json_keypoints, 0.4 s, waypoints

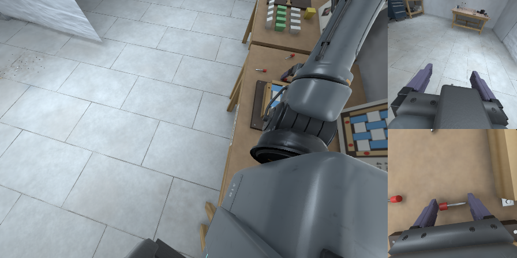R -53 -799 19, 12 -36 -93, -98 -21 -5, 72. L 566 425 322, 88 31 -35, 32 -95 -2, 94. Base. Head -62 69. Camera 186 -49 619, 17 -32 -93, -88 -47 0
{"right": {"points": [-68.0, -756.1, 130.1, -8.3, -789.5, 21.3, -98.2, -808.4, 16.7]}, "left": {"points": [460.1, 388.0, 364.2, 584.6, 371.1, 321.1, 547.8, 479.0, 323.3]}, "base": [0.0, 0.0, 0.000], "head": [-1.083, 1.200]}

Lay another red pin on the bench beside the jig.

{"right": {"points": [-68.7, -756.1, 168.8, -9.1, -789.8, 60.0, -99.0, -808.4, 55.3]}, "base": [0.2, 0.1, 0.000]}
